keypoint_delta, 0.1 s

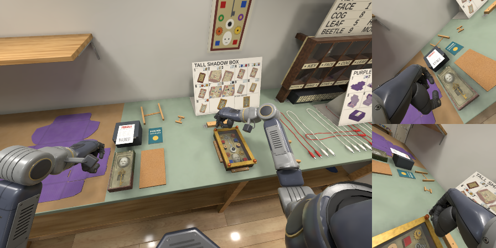R 156 532 480, -32 94 12, -74 -33 59, 0, tips 21 44 81, 18 45 124, 7 44 75, -10 40 66, -22 39 60. L -309 475 249, 0 100 0, 2 0 -100, 9, tips 18 -30 107, 18 -64 108, 7 -44 74, -10 -40 66, -22 -39 59. Base. Camera 618, 0 74 68, 100 0 0

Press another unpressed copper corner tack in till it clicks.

R500505500501500502501500502t500500500i500502501m500500500r500500500l500500500 L500500500500500495500500504t500500500m500500500r500500500l500500500
